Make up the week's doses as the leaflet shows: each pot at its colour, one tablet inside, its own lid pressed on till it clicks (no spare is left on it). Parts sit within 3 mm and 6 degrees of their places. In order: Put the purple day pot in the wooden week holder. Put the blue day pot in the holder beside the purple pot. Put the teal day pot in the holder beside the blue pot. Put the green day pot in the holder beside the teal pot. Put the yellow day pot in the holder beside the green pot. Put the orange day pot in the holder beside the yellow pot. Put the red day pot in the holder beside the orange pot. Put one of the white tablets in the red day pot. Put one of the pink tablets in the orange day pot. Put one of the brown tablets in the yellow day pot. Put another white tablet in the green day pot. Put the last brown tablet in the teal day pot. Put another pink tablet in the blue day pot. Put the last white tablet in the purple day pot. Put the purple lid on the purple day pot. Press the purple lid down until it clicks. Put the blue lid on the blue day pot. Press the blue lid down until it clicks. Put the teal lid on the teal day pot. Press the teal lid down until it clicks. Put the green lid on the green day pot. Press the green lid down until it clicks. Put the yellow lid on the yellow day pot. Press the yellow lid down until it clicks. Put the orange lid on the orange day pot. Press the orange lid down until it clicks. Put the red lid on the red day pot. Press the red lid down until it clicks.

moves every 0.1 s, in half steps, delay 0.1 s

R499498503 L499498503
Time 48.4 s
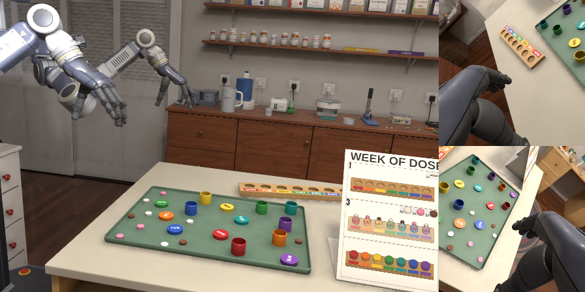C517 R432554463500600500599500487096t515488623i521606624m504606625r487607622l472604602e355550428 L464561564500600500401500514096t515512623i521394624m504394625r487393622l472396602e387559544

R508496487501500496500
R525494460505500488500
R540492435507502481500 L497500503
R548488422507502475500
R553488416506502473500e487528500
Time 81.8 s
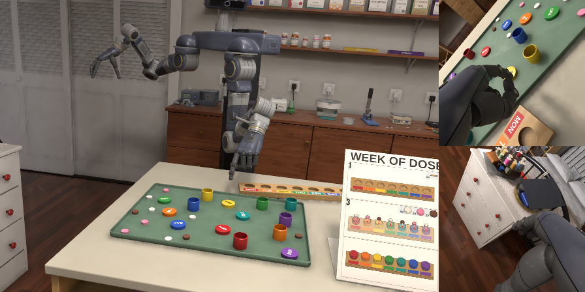C517 R368554687500600500407500464096t515488623i521606624m504606625r487607622l472604602e410548758 L527610540500600500543500590000t533422595i529390621m505460564r490462559l478462555e523605620

Lt494542529i497503502m500490541r500500502l500500501
Lt487567527i495506503m500459556r500499503l501500502
Lt487565514m501435544r500498506
Lt488548500i498501501m501446518l501499503
Lt493526495l500499503
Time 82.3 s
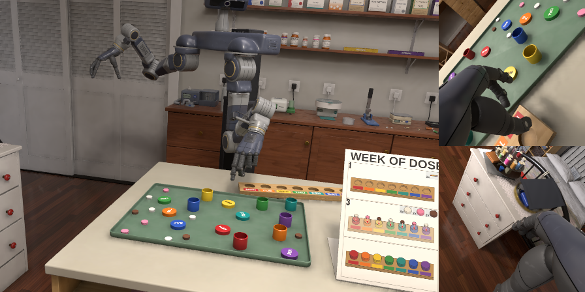C517 R368554687500600500407500464096t515488623i521606624m504606625r487607622l472604602e410548757 L527610540500600500543500590076t520494627i524396624m506410626r490461563l479462557e523605620

Lm500491499
Lr500499501
Lt500502500
hold
hold
hold
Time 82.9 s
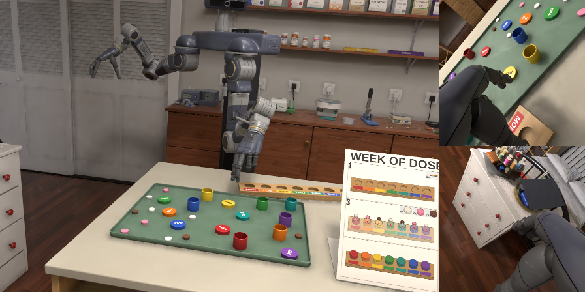C517 R368554687500600500407500464096t515488623i521606624m504606625r487607622l472604602e410548757 L527610540500600500543500590096t515513623i524394624m506394625r490460566l478461559e523605620

L518500471500492502500t500486502i500508501m500508500
L536500440500484502500t500483502i500512501m500512500e525498452
L548500420500478500500i500513501m500512500e535494435
L552498410500474500500t500491500i500511500m500512500
L557498405500472500500t500492500i500511500m500512500
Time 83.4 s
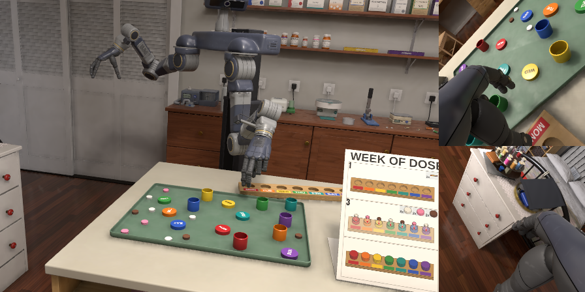C517 R368554687500600500407500464096t515488623i521606624m504606625r487607622l472604602e410548757 L536610524500600501528500596070t515495625i523410626m506409625r490460566l478461559e530604607

L557498405498474500500t500496500i500503500m500505500
L557498405498474500500t500497500i500504500m500504500
L557498405498472500500i500501500
L557498405498472500500t500487499i500507500m500508499r500500498l501499498
L554500408498474500500t500500499i500500499m500501500r500500501l501500500
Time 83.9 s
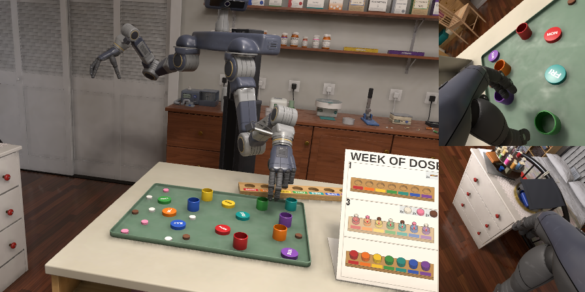C517 R368554687500600500407500464096t515488623i521606624m504606625r487607622l472604602e410548758 L550610497499600501504499600053t515486625i523418626m506419625r490460565l479461559e539596588

L545500423498478500500t500488498i500507499m500506499r500500499l500500499
L536498442498484498500t500505500i500498500m501497500r500500501l500500501
L522498470498492498500
hold
L504498503m500499500
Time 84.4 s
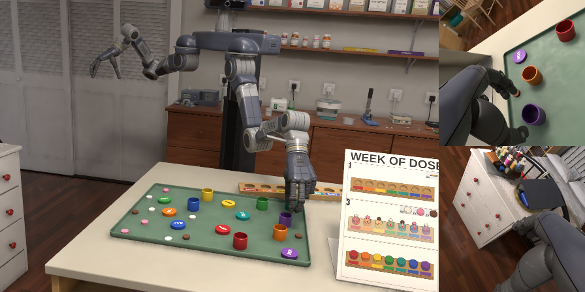C517 R368554686500600500407500464096t515488623i521606624m504606625r487607622l472604602e410548758 L558610484499600500492499600054t515487624i523418626m507418625r490460566l479461559e542590578

hold
hold
hold
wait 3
L491514506
L484528507e495512517
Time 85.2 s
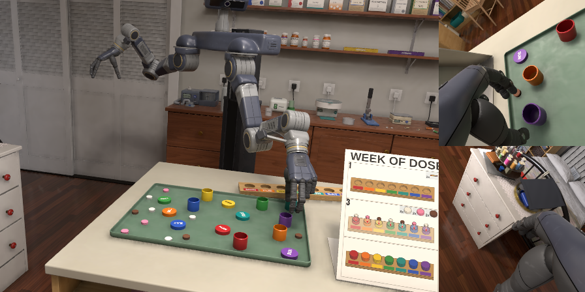C517 R368554687500600500407500464096t515488623i521606624m504606625r487607622l472604602e410548757 L558610484500600500492500600055t515488624i523418626m507418625r490460566l479461559e541591579

L487536504e497512518
L498534502
L500528502
L502520502
L502510502
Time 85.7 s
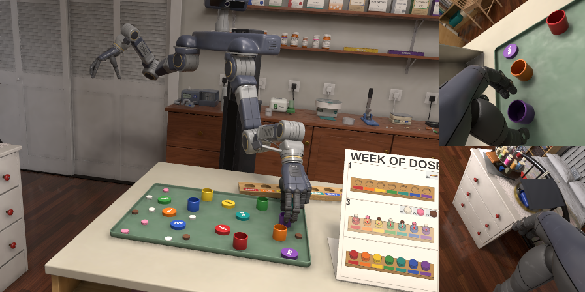C517 R368554687500600500407500464096t515488623i521606624m504606625r487607622l472604602e410548757 L555619485500600500492500600055t515488624i523418626m507418625r490460566l479461559e540593582

hold
hold
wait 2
Lt500495500i500505500m500505500
hold
Lt500495500i500505500m500505500
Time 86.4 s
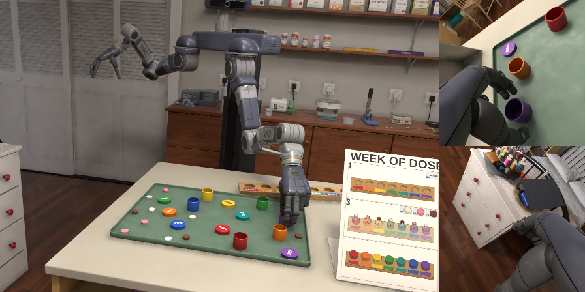C517 R368554687500600500407500464096t515488623i521606624m504606625r487607622l472604602e410548757 L556620485500600500492500600048t515485624i523422626m507421625r490460566l479461559e540593582

Lt500496500i500505500m500505500
Lt499496500i500505500m500505500
Lt499496500i500506500m500505500
Lt500496500i500506500m500505500
Lt500496500i500506500m500504500
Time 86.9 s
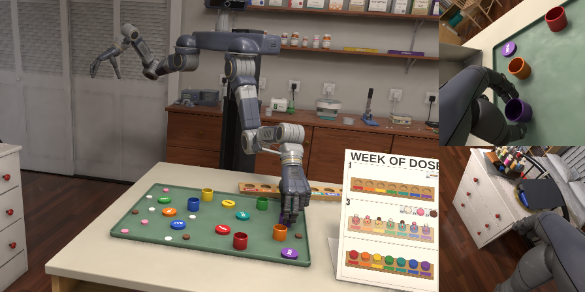C517 R368554687500600500407500464096t515488623i521606624m504606625r487607622l472604602e410548757 L556620485500600500492500600034t515479624i523430626m507429625r490460566l479461559e540593582

Lt500496500i500506500m500504500
Lt500501500i500501500m500505501
Lt500498499i500503499m499500500
Lt501491499i500505499m500501499r500500499
Lt501484497i499507498m500504498r500500497l500500497
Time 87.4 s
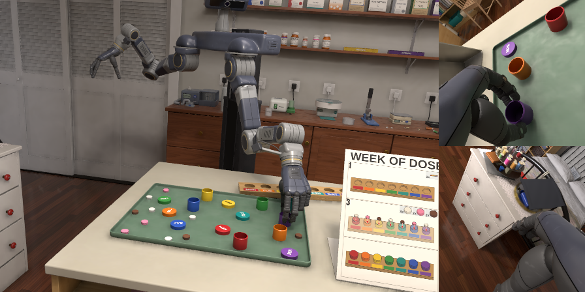C517 R368554687500600500407500464096t515488623i521606624m504606625r487607622l472604602e410548758 L556620485500600500492500600031t515479624i524433626m506432625r490460566l479461559e540593582

Lt501483496i499509498m500506498l501500497
L502486502t501483496i499510497m500508497r500500497
L502460502r500500497l501499498
L516442513i498511497l500500498
L538440538t502483496r500500497l500500498
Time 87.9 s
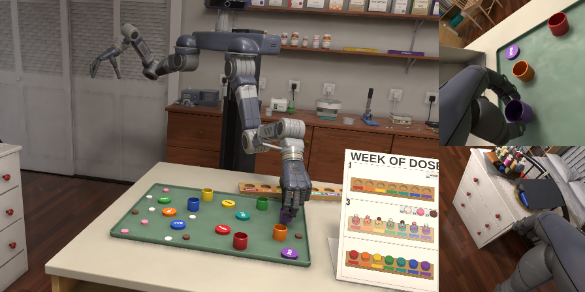C517 R368554686500600500407500464096t515488623i521606624m504606625r487607622l472604602e410548758 L557613486500600500492500600029t515477624i525433625m507432625r490460561l479460555e541592581

L558456558t502482495l500500498
L568478568r500499497l500499498
L574494573l500499498
L575498575
L573500575t502482496r499499498l500499499e502510523
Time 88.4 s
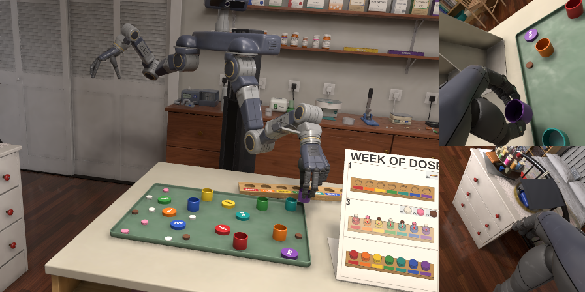C517 R368554687500600500407500464096t515488623i521606624m504606625r487607622l472604602e410548758 L575607504500600500492500600029t515476624i524433626m507432625r490459558l479459552e545595588

L574500573e494506511
L576500573e493502503
L576500573r500498499l500499499e495498493
L575500575e502496490
L574500573e510492488
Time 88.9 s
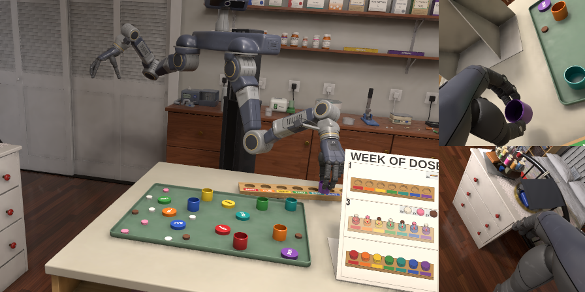C517 R368554687500600500407500464096t515488623i521606624m504606625r487607622l472604602e410548757 L595607524500600500492500600029t515477624i524433626m507432625r490457556l478458551e544595589

L576500573e517486485
L576500573e521480477
L574504573e521476474
L567514568e525478478
L553522555e519482485
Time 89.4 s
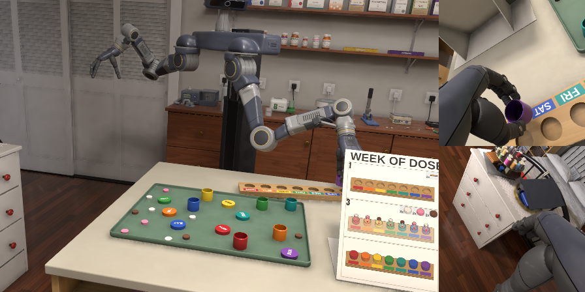C517 R368554687500600500407500464096t515488623i521606624m504606625r487607622l472604602e410548757 L614609543500600500492500600029t515477624i524433626m507432625r490457556l478458551e550590583

L532530533e509492494
L517526516
L505514507
L502502502
hold
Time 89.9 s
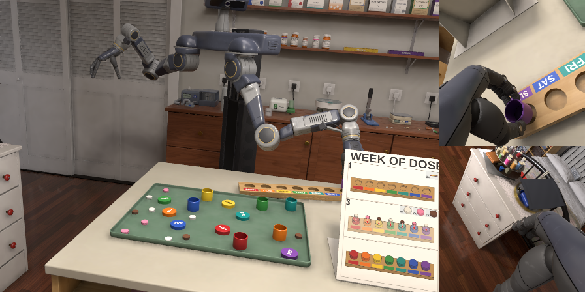C517 R368554687500600500407500464096t515488623i521606624m504606625r487607622l472604602e410548757 L619614548500600500492500600029t515477624i524433626m507432625r490457556l478458551e551589583

L500500500500498500500
hold
hold
L500504500
L498510500
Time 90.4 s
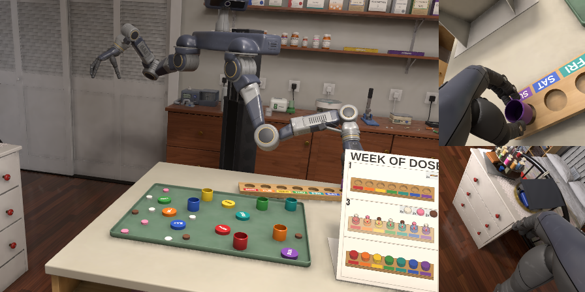C517 R368554687500600500407500464096t515488623i521606624m504606625r487607622l472604602e410548757 L619614548500600500491500600029t515477624i524433626m507432625r490457556l478458551e550589583

L498516502
L498518502
L500516500
L500514500
hold
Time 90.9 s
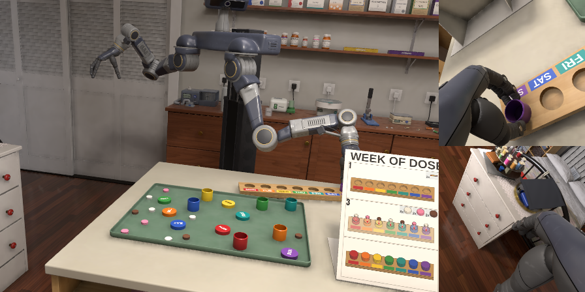C517 R368554687500600500407500464096t515488623i521606624m504606625r487607622l472604602e410548757 L618619548500600500491500600029t515477624i524433626m507432625r490457556l478458551e549591584

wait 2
Lt502486497i499508498m499506498
Lt501495499i500503499m500502499
Lt500501500i500499500m500499500
Lt500502500i500498500m500498500
Lt500503500i500497500m500497500
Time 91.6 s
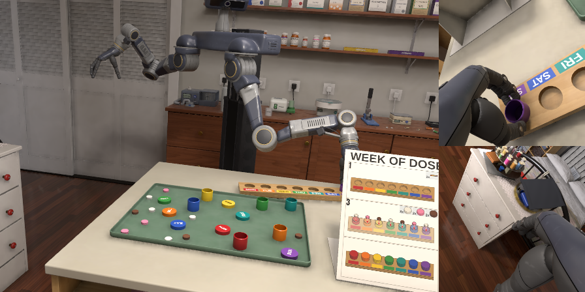C517 R368554687500600500407500464096t515488623i521606624m504606625r487607622l472604602e410548757 L618619548500600500491500600033t515479624i524431626m506431625r490457556l478458551e549591584

Lt500504500i500496500m500496500
Lt500507500i499491500m500492500r500502504l501502503
Lt500505500l501503504
Lt500502500r500502507l500501504
Lr500500504l500501502
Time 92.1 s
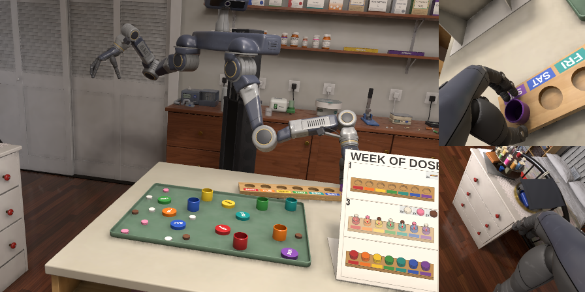C517 R368554687500600500407500464096t515488623i521606624m504606625r487607622l472604602e410548757 L618619548500600500491500600048t515485624i524422626m506422625r490459560l478460555e549591584

L500496500r500500504l500500502
L491474496
L475452491r500500502l500500502
L443458479r500500502
L414476469l500500502
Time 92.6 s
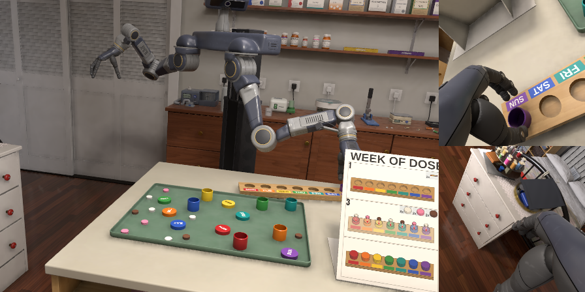C517 R368554687500600500407500464096t515488623i521606624m504606625r487607622l472604602e410548757 L612611545500600500491500600048t515485624i523422626m506422625r490459565l478460557e546591583

L401490465r500501501
L401496465l501500501
L401500465
L401500463
L401500463l500501501
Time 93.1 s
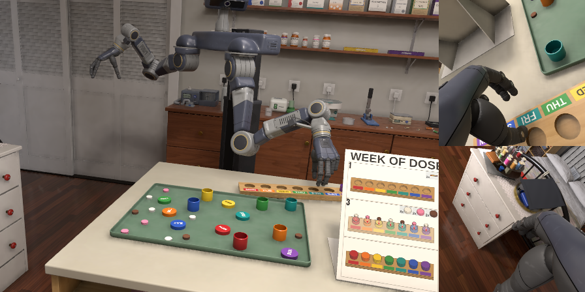C517 R368554687500600500407500464096t515488623i521606624m504606625r487607622l472604602e410548757 L584610535500600500491500600048t515485624i523422626m506422625r490460566l479460559e528599590

L401500465
L403500465
L403500465
L401500463
L401500463
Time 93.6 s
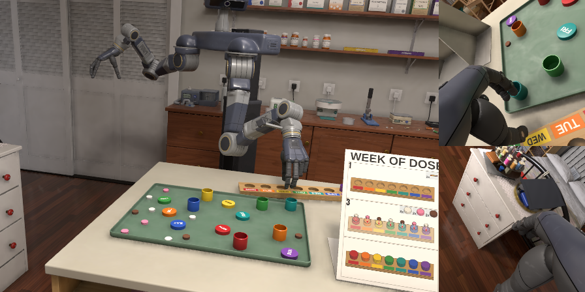C517 R368554687500600500407500464096t515488623i521606624m504606625r487607622l472604602e410548757 L557610525500600500491500600048t515485624i523422626m506422625r490460566l478461560e519603600

L403500463
L403500463
L401500465
L401500465
L401498463
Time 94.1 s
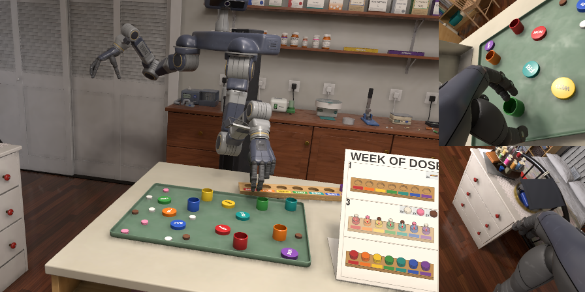C517 R368554687500600500407500464096t515488623i521606624m504606625r487607622l472604602e410548758 L529610515500600500491500600048t515485624i523422626m506422625r490460566l478461560e515603602

L401498463
L401500463
L403500463
L403500463
L407502466
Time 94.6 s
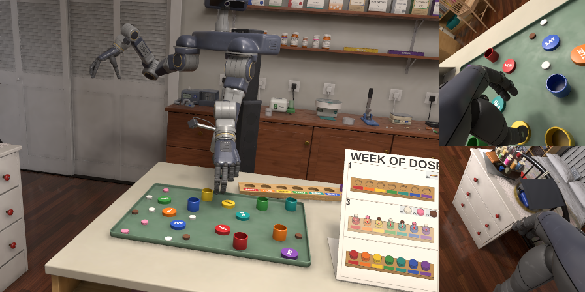C517 R368554687500600500407500464096t515488623i521606624m504606625r487607622l472604602e410548758 L502610504500600500491500600048t515485624i523422626m506422625r490460566l478461560e509600595

L424510473
L446514482
L473510491
hold
L502500500
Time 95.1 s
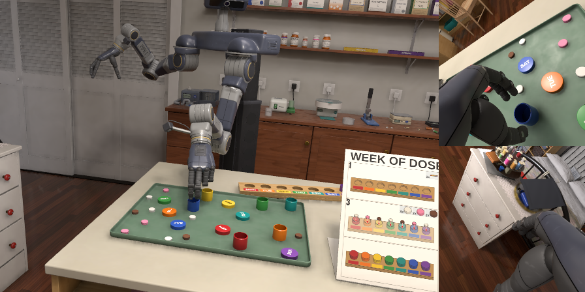C517 R368554687500600500407500464096t515488623i521606624m504606625r487607622l472604602e410548758 L489613500500600500491500600048t515485624i523422626m506422625r490460566l478461560e505598592

hold
L502504500
L504520501500502500500
L504534499
L504536499
L504528499
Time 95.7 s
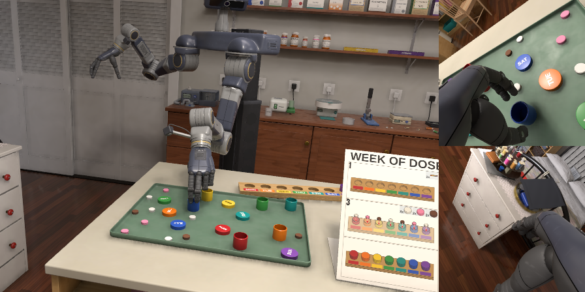C517 R368554687500600500407500464096t515488623i521606624m504606625r487607622l472604602e410548758 L489618499500600500492500600048t515485624i523422626m506422625r490460566l478461560e506599594

L502514500
hold
hold
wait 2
Lt500495500i500505500m500504501
hold
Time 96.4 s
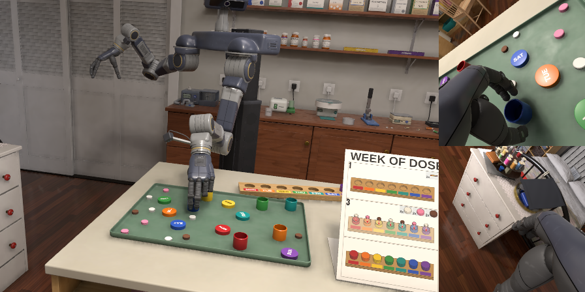C517 R368554687500600500407500464096t515488623i521606624m504606625r487607622l472604602e410548758 L489621499500600500492500600048t515485624i523422626m506422625r490460566l478461560e506600595

L502500500t500495500i500505500m500505500
Lt500496500i500506500m500506500
Lt500496500i500506500m500506500
Lt500496500i500506500m500505500
Lt500500499i500506500m500506500
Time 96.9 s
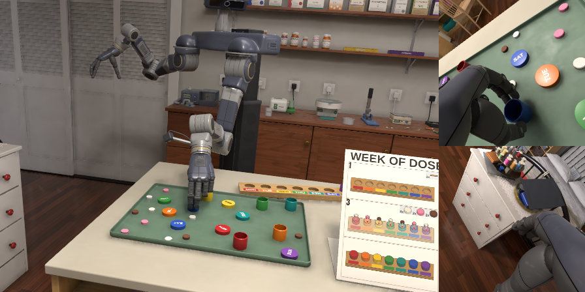C517 R368554687500600500407500464096t515488623i521606624m504606625r487607622l472604602e410548758 L489621499500600500492500600032t515478625i524431626m506431626r490460566l478461560e506600595

Lt500496499i500502499m500502499
Lt501488498i499504499m500504498r500500498l501499498
Lt502481496i499506498m500505497r500500497
L502494500t502481496i499508498m500507497r500500497l501500497
L504470501i499510497m500509497r500500497l501500497
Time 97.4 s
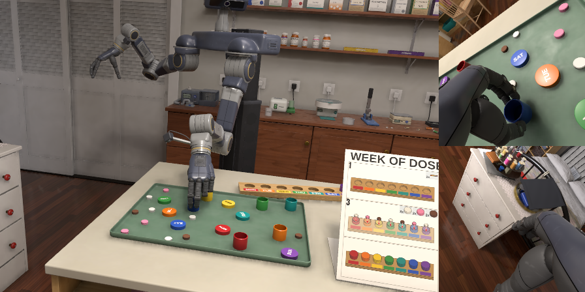C517 R368554687500600500407500464096t515488623i521606624m504606625r487607622l472604602e410548758 L489621499500600500492500600029t515476624i524432626m506432625r490460564l479460558e506599595

L509446504r500500497
L536442515r500500497l500500498
L566450527r500500497l500500498
L587470535
L594488538i499509498r500499497l500499498
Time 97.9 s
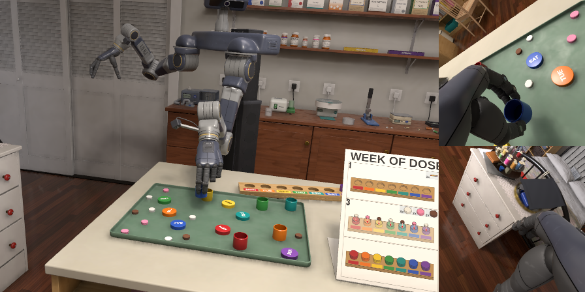C517 R368554687500600500407500464096t515488623i521606624m504606625r487607622l472604602e410548758 L499608503500600499492501600028t515477624i524433625m507433625r490460560l479461554e508600594

L598498539
L598500541
L598500541r499499499l500499499
L598500539
L598500539
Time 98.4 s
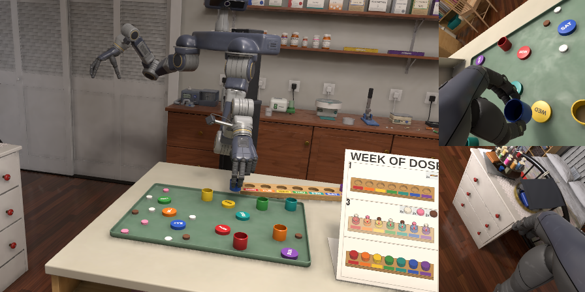C517 R368554687500600500407500464096t515488623i521606624m504606625r487607622l472604602e410548758 L525608514500600500492500600028t515476624i524433626m507433625r490459557l478459552e515603601

L598500541r500498499l500499499
L598500541
L598500541
L598500539
L596500539
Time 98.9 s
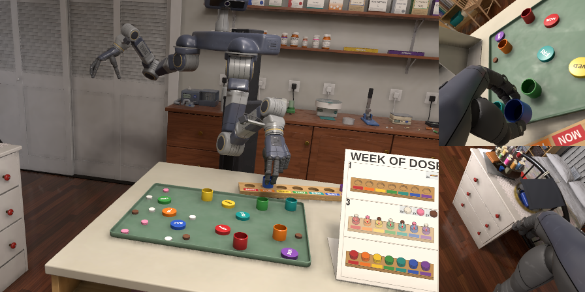C517 R368554687500600500407500464096t515488623i521606624m504606625r487607622l472604602e410548758 L552608525500600500492500600028t515476624i524433626m507433625r490457556l478458551e519603600

L596500539
L598500541
L598500541
L598500541
L598500539
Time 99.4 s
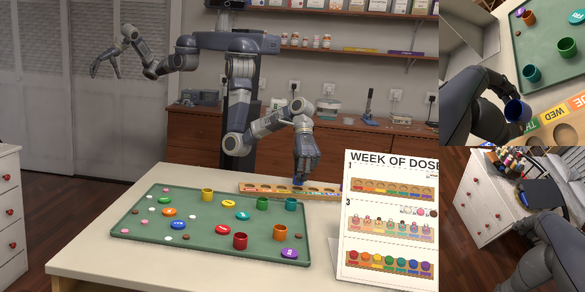C517 R368554687500600500407500464096t515488623i521606624m504606625r487607622l472604602e410548757 L578608536500600500492500600028t515476624i524433626m507433625r490457556l478458551e527600591

L596500539
L593508538
L583518536
L556528525
L530532514
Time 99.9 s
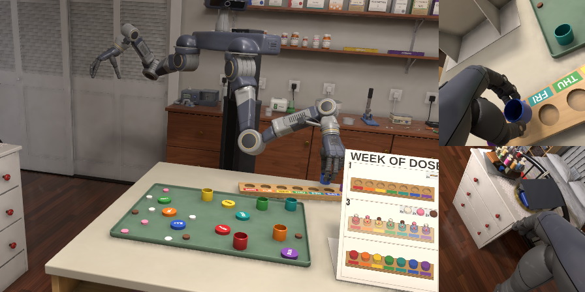C517 R368554687500600500407500464096t515488623i521606624m504606625r487607622l472604602e410548757 L602611546499600500492500600028t515476624i524433626m507433625r490457556l478458551e539595585

L511520504
hold
hold
L502500502
hold
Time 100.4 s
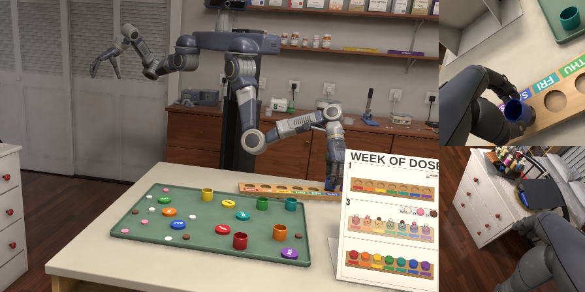C517 R368554687500600500407500464096t515488623i521606624m504606625r487607622l472604602e410548757 L605614547500600500492500600028t515476624i524433626m507433625r490457556l478458551e540595586

L501506504
L499512504
L499516504
L500518502
L500516500
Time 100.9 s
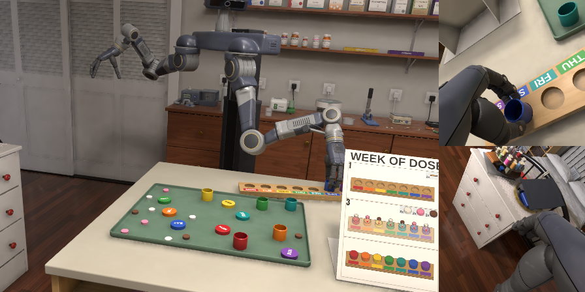C517 R368554687500600500407500464096t515488623i521606624m504606625r487607622l472604602e410548757 L604617547500600500492500600028t515476624i524433626m507433625r490457556l478458551e538596588

L502514500
L502508502t503482495i498509497
hold
hold
hold
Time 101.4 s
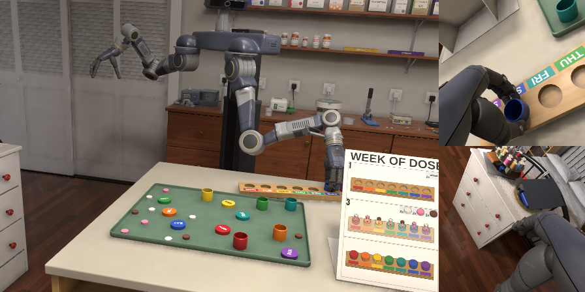C517 R368554687500600500407500464096t515488623i521606624m504606625r487607622l472604602e410548757 L605619547500600500492500600028t516476624i524433625m507433625r490457556l478458551e538597588

Lt501486497i499507498m499506498
Lt500495499i500503499m500502499
Lt500501500i500499500m500499500
Lt500502500i500498500m500498500
Lt500503500i500497500m500497500
Lt500504500i500496500m500496500
Lt500507500i500492500m500491500r500502504l501502502
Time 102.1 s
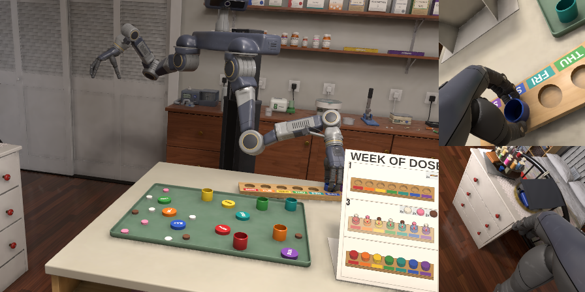C517 R368554687500600500407500464096t515488623i521606624m504606625r487607622l472604602e410548757 L605619547500600500492500600035t516479624i524429625m506430625r490457556l478458551e538597588

Lt499505500r500501503l500501503
Lr500502507l501502505
Ll500501503
L500496500r500500504l501502503
L495474495500498500500r500500502l501501503
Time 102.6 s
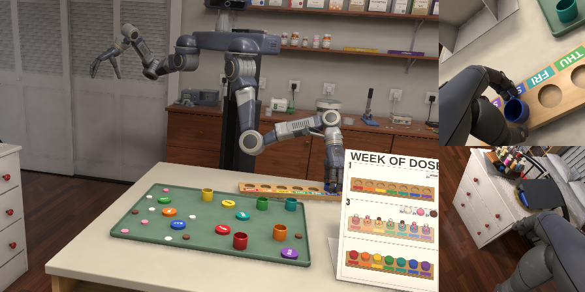C517 R368554687500600500407500464096t515488623i521606624m504606625r487607622l472604602e410548757 L604619547500600500492500600048t515485624i524422625m506421625r490460563l478460556e538597588

L485452485500496500500r500500502
L460456464500486500500
L438472443500474500500r500500501l500500501
L425488435500470500500
L423496432500470500500
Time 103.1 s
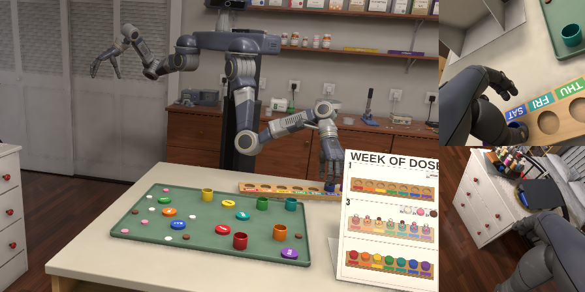C517 R368554687500600500407500464096t515488623i521606624m504606625r487607622l472604602e410548757 L594610538500600500478500598048t515485624i524422625m506421625r490460566l479461559e529598588

L425498433500470500500
L427500433500470500500
L427502433500470500500
L429504436498472500500
L441510448498478500500
